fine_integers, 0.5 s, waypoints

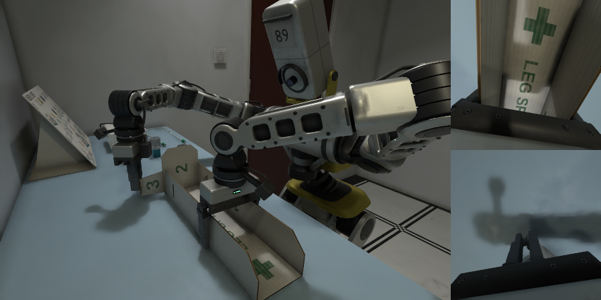R 542 -120 50, 1 2 -100, -56 -83 -2, 13. L 423 135 14, 1 -1 -100, 100 -4 1, 102. Base. Camera 664 487 344, -52 -79 -33, -83 55 0
54206,-12040,5026,-29861,9175,-68,1316,42307,13538,1370,22595,21638,42,10179,0,0,0

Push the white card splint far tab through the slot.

52684,-11392,4992,-31204,1882,32,1286,42100,13710,-149,22818,21587,-113,9299,-41,-1,-1
